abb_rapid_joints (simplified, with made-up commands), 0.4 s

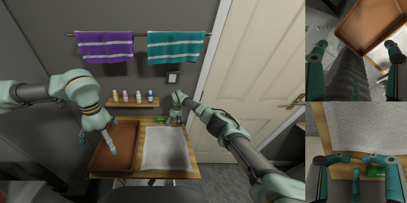R joints 75 14 -76 48 -141 105 118, 646 -156 21, 0 0 -100, 48 87 0, 30, tips 0 -23 133, 20 12 133, -20 12 132. L joints 106 48 -88 129 -112 115 27, 373 199 231, 0 -1 -100, 96 -27 0, 142, tips 0 82 147, 71 -41 147, -71 -41 147. Torso joints 396. Base. Head 0 35. Camera 115 1 597, 82 0 -58, 0 -100 0
T_ROB_R: MoveAbsJ [74.8,14.5,-76.0,48.1,-141.4,105.5,117.9], v10, fine, tool0;
T_ROB_R: g_MoveTo 30.0;
T_ROB_R: Set_thumb [0.0,-23.3,133.0];
T_ROB_R: Set_index [19.5,11.7,132.8];
T_ROB_R: Set_middle [-19.7,11.7,132.3];
T_ROB_L: MoveAbsJ [105.6,48.1,-88.3,128.6,-111.6,114.6,27.3], v10, fine, tool0;
T_ROB_L: g_MoveTo 142.1;
T_ROB_L: Set_thumb [0.0,82.0,146.6];
T_ROB_L: Set_index [71.1,-41.1,146.5];
T_ROB_L: Set_middle [-71.1,-41.0,146.5];
Set_torso [395.6];
Set_base [0.0,0.0,0.0];
Set_head [0.0,34.9];

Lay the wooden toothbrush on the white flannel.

T_ROB_R: MoveAbsJ [73.0,13.7,-75.7,46.1,-141.5,102.9,119.8], v50, fine, tool0;
T_ROB_R: g_MoveTo 29.7;
T_ROB_R: Set_thumb [0.0,-23.3,132.9];
T_ROB_R: Set_index [19.8,11.7,132.9];
T_ROB_R: Set_middle [-19.7,11.8,132.2];
Set_base [0.1,-0.1,0.0];
Set_head [-0.1,34.9];
